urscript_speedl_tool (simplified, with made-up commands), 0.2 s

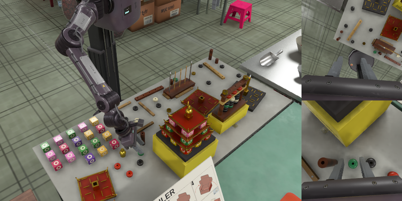R -44 944 727, 49 87 0, -1 0 -100, 39. L 351 583 1403, 0 100 0, -50 0 -86, 45. Base. Camera 1812, 0 67 74, 100 0 0

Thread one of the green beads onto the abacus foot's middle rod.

right: speedl(in_tool([-0.020, 0.008, 0.038, 0.00, 0.00, 0.00]), a=5)
right: rq_move(165)
left: speedl(in_tool([0.000, 0.000, 0.000, 0.00, 0.00, 0.00]), a=5)
left: rq_move(151)
set_base([0.000, 0.000, 0.00])
